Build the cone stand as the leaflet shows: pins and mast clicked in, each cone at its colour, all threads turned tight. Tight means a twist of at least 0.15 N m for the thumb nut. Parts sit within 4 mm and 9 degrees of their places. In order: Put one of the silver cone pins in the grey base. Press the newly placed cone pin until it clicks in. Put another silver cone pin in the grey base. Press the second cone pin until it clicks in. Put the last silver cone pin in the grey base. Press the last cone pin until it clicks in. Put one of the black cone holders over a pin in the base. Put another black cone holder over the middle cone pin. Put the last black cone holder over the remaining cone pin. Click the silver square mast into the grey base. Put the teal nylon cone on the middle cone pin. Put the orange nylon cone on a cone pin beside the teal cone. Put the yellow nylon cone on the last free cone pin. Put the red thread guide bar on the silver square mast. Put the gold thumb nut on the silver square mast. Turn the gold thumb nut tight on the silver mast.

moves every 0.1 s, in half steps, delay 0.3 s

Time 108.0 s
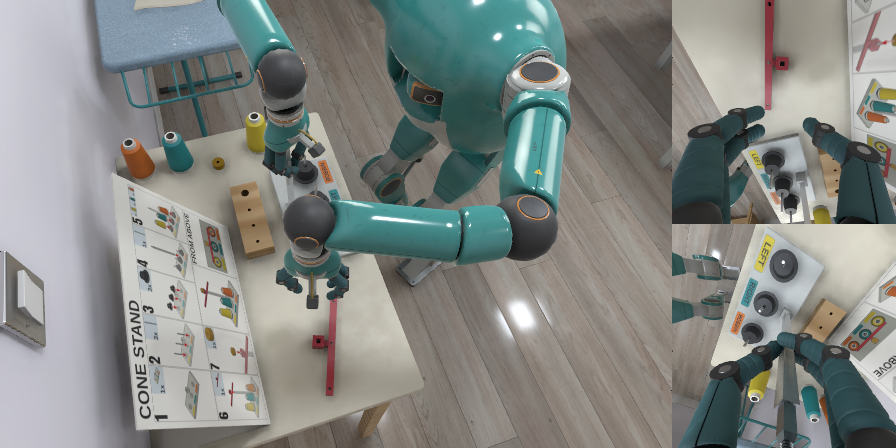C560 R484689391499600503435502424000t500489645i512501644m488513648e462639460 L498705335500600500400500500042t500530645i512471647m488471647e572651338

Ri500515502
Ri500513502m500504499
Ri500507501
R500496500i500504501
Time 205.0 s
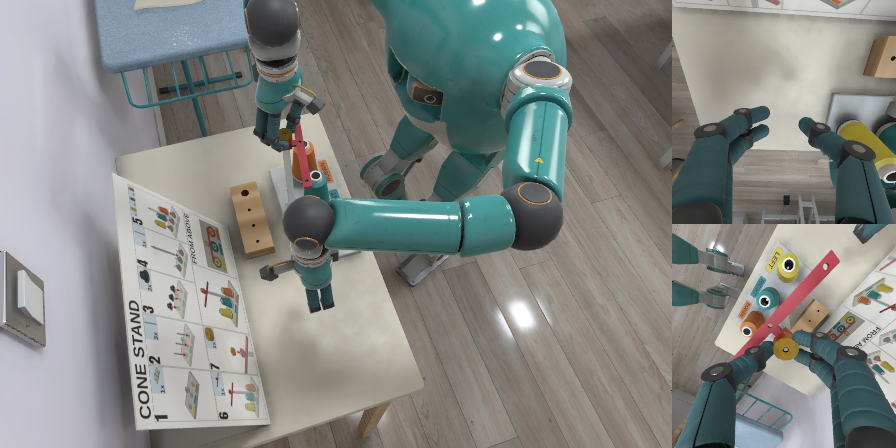C560 R483667392500600500442500418018t500482646i512518646m488518646e473614465 L498705335500600500470500595032t500525645i512476647m488476647e572645339

R499500498500518500500
R499500498500514500500
R500500500500498500500
hold
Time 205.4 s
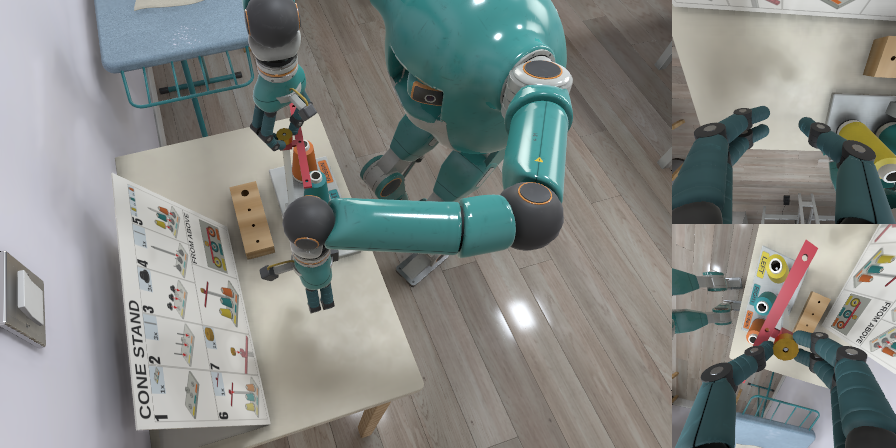C560 R483667392500600500424500435018t500482646i512518646m488518646e473615465 L498705335500600500470500595032t500525645i512476647m488476647e572645339

hold
hold
hold
Rt500517492i500488495m500488495
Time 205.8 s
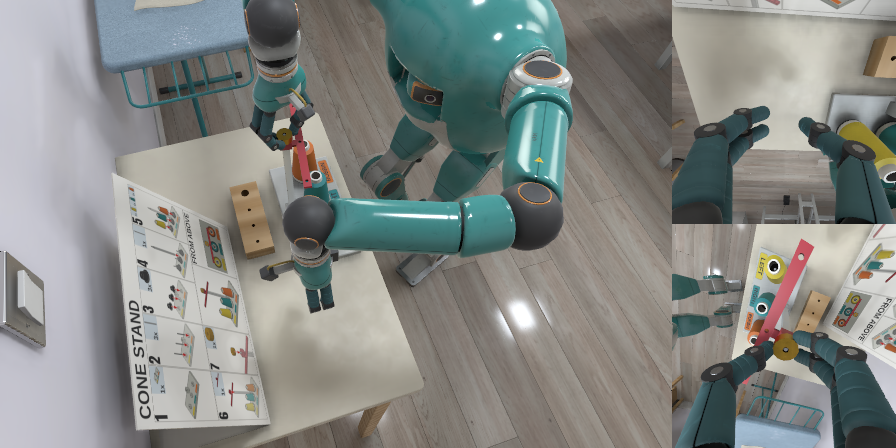C560 R483667392500600500423500436018t500482646i512518646m488517646e473615465 L498705335500600500470500595032t500525645i512476647m488476647e572645339

R502500499500502500500t500527486i500480491m500480491
R502500499500514500500t500530484i500477490m500477490
R501500497500528500500t500530484i500477490m500477490
R499500498500534500500
R500500500500532500500e494506499
R500500500500520500500
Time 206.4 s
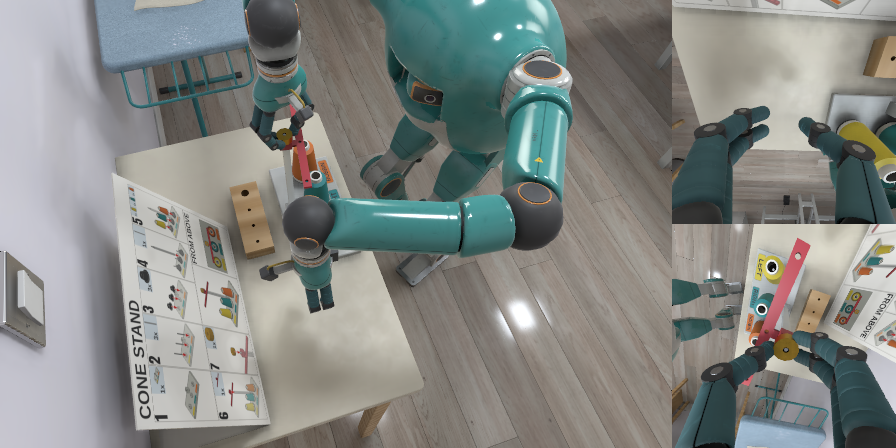C560 R483667392500600500419500441017t500483645i512517646m488517646e473615465 L498705335500600500470500595032t500525645i512476647m488476647e572645339

hold
hold
hold
hold
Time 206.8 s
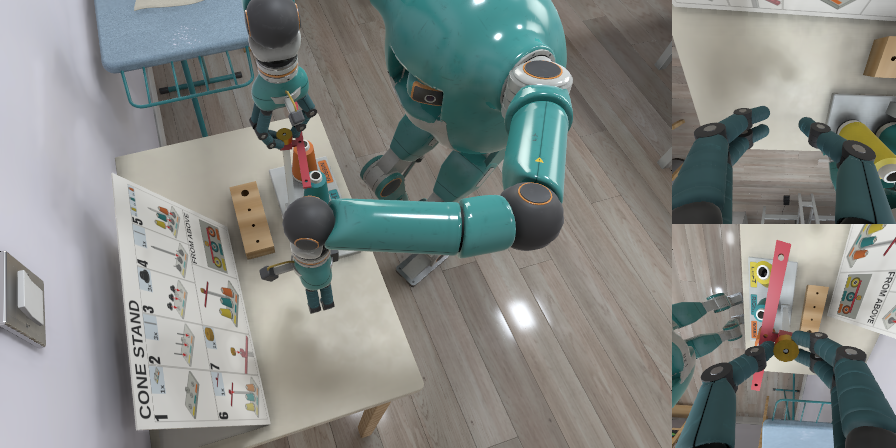C560 R483667392500600500410500456017t500483645i512516646m488518646e472615465 L498705335500600500470500595032t500525645i512476647m488476647e572645339

R497494499t500516494i500488496m500487496
R499490498t500501500i500499500m500499500
R499490498500498500500t500499500i500501500m500501500
R499492498498488501500t500503499i500499500m500498500
R500496500498476501500t500509496i500494498m500494498
R500500500500470500500t500515494i500491497m500491497
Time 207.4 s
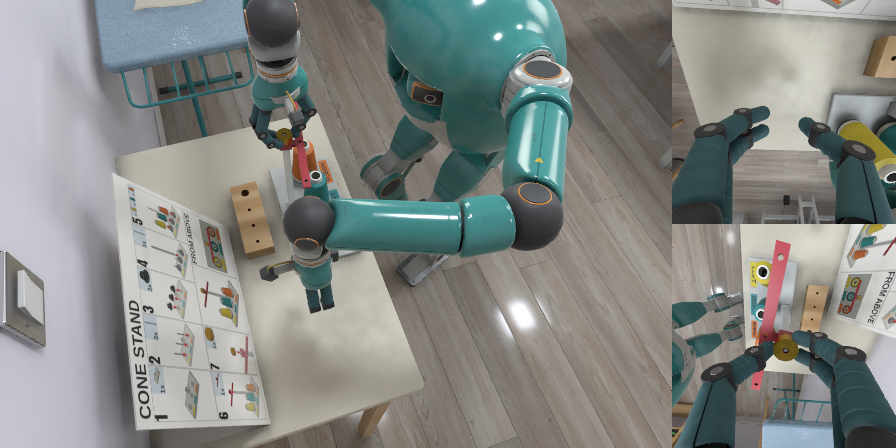C560 R483667392500600500410501456019t500482646i512517646m488518647e472615465 L498705335500600500470500595032t500525645i512476647m488476647e572645339

R500500500500480500500t500516494i500489497m500490497
hold
Ri500490497m500491497
hold
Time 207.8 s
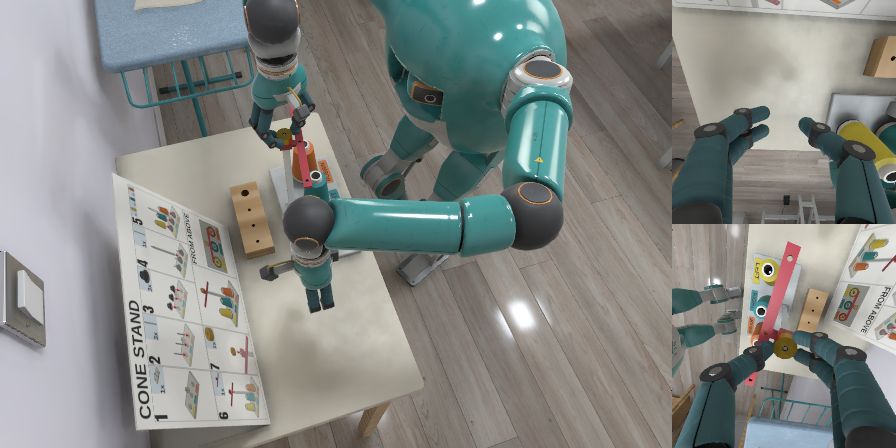C560 R483666392500600500418500442019t500481646i512517646m488517647e472616465 L498705335500600500470500595032t500525645i512476647m488476647e572645339

Rm500490496
R500498500500504500500
R500498500500512500500
R500498500502524499500t500515494i500489496
R500498500502532499500
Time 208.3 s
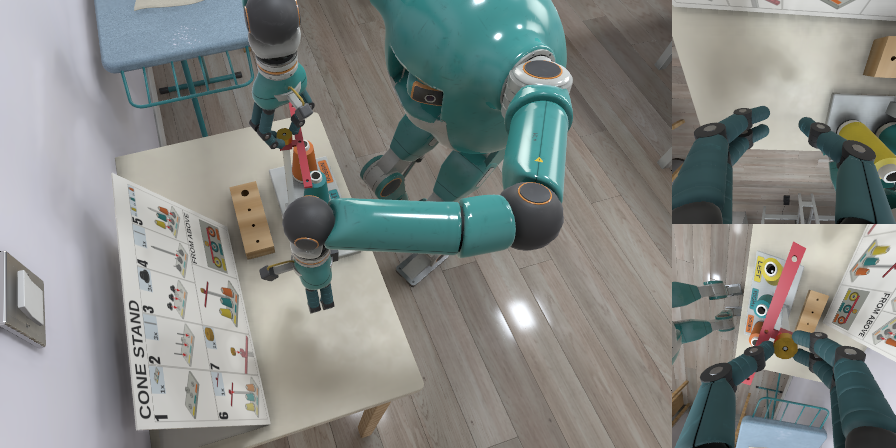C560 R483666392500600499420500440018t500482646i512517647m488517647e472616465 L498705335500600500470500595032t500525645i512476647m488476647e572645339

R500500500500536500500
R500498500500536500500
R500500500500492500500
hold
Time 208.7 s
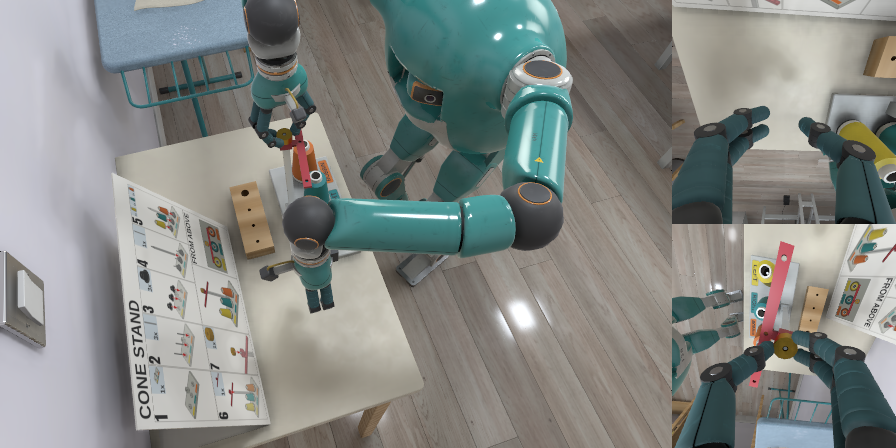C560 R483666392500600500411500454018t500482646i512516646m488518647e472616465 L498705335500600500470500595032t500525645i512476647m488476647e572645339

hold
hold
hold
Rt500519492i500487495m500487496
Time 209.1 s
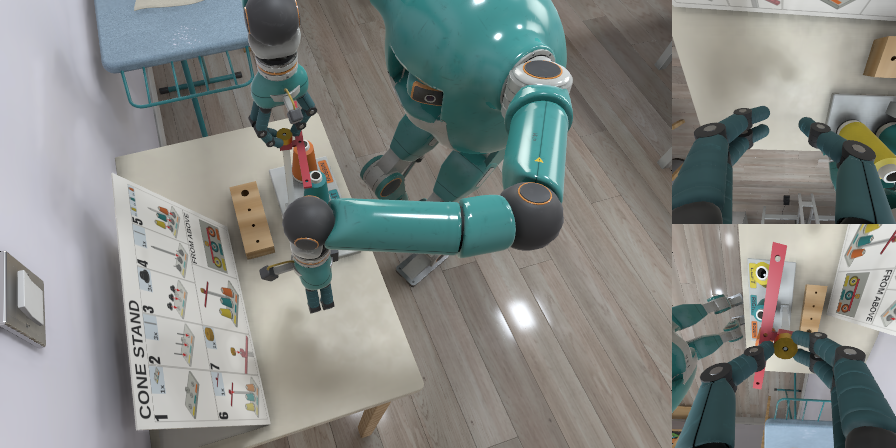C560 R483666392500600500410500457018t500482646i512516646m488517646e472616465 L498705335500600500470500595032t500525645i512476647m488476647e572645339

R499500503500502500500t500528486i500480491m500480492
R499500503500514500500t500531483i500477489m500477490
R498500501500528500500t500531483m500476490
R498500501500534500500e507490503
R498498501500532500500i500477489
R498498501500522500500
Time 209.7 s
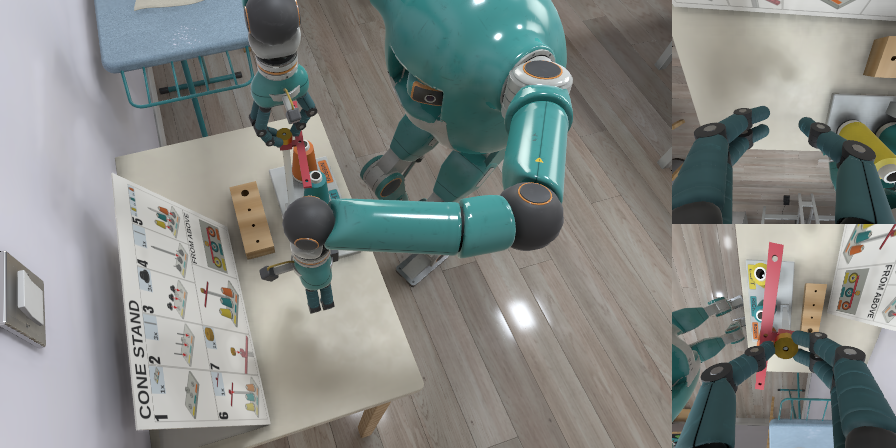C560 R483666392500600500407500464017t500483645i512516646m488517646e472616465 L498705335500600500470500595032t500525645i512476647m488476647e572645339

hold
hold
R498498501500494500500t500524489i500482493m500482493
R498498501502486499500t500508497i500494498m500494498
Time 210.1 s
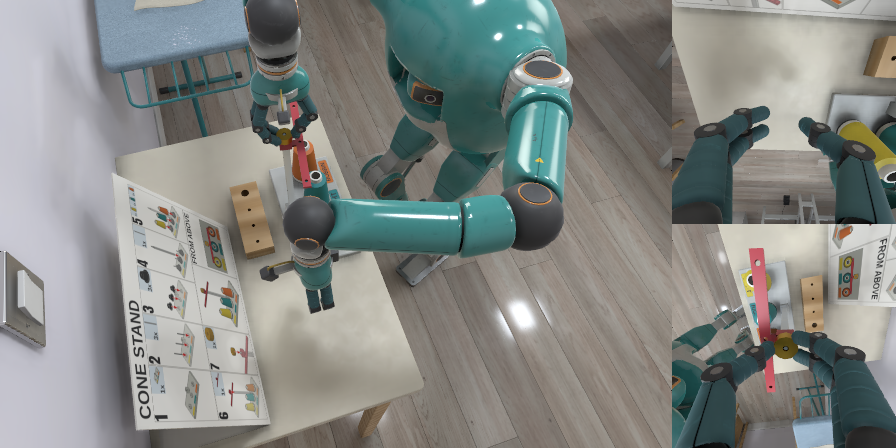C560 R483666392500600500402500481017t500483645i512516646m488517646e473614466 L498705335500600500470500595032t500525645i512476647m488476647e572645339

R498500501502490499500t500499500i500501500m500501500
R498494501500496500500t500498500i500502500m500502500
R501462502t500497500i500503500m500503500
R504432507t500497500i500504500m500504500
